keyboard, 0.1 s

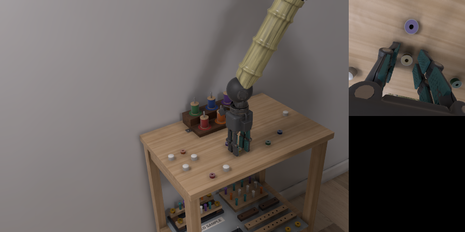R 171 755 1044, 0 100 0, 88 0 47, 36. Base. Camera 776, -4 50 86, 100 8 0

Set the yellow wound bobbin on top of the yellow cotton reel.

> x24
